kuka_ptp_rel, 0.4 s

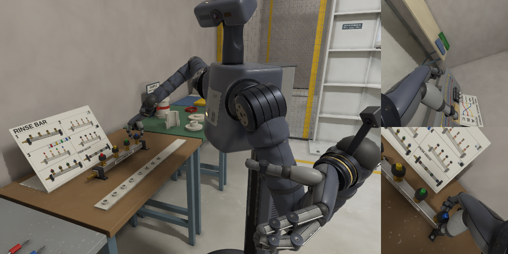R joints 48 104 -80 116 -135 34 -114, 382 -532 92, -2 1 -100, 92 -40 -2, 34, tips 15 22 124, 24 71 126, 7 71 126, -10 40 66, -21 39 60. L joints -16 10 104 143 88 -85 85, 221 495 362, 95 -30 5, -29 -90 33, 96, tips 15 12 123, 21 -106 124, 4 -106 125, -13 -107 122, -28 -104 102. Torso joints 733. Base. Camera 385 766 575, -22 -92 -33, -97 25 -3

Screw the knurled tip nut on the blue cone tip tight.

R: PTP_REL {A1 -3.13, A2 0.77, A3 2.13, A4 -1.89, A5 7.62, A6 -6.05, A7 -12.41}
R: GRIP(34.5)
L: PTP_REL {A1 -0.02, A2 -0.02, A3 0.13, A4 -0.06, A5 0.14, A6 -0.02, A7 -0.06}
